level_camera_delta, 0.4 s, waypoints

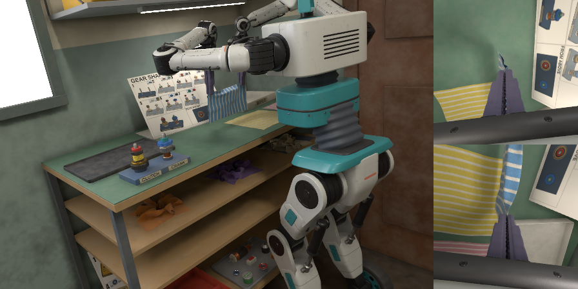R 81 258 1647, -12 98 16, -68 -19 70, 2. L -63 257 1507, -9 98 18, -68 -19 71, 3. Base. Camera 429, -4 31 95, 99 14 0

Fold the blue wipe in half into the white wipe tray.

R532496559508500505498 L533496557511500503502 B500500500
